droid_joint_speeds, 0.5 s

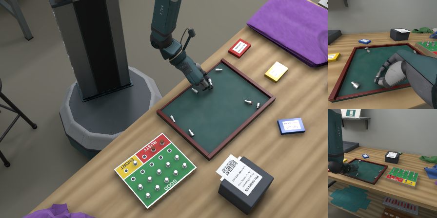R joints -33 83 107 -62 55, 461 300 24, 9 64 -76, 99 -14 0, 14, tips 15 27 124, 15 67 125, 7 44 72. Torso joints 840. Camera 1164 -145 1133, -50 19 -84, 38 93 -1

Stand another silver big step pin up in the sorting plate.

[0.00, -0.06, 0.05, 0.00, 0.00, 0.77, 0.000, -0.011, 0.000, 0.000, 0.010, 0.000, 0.000, 0.000, 0.002, 0.000]
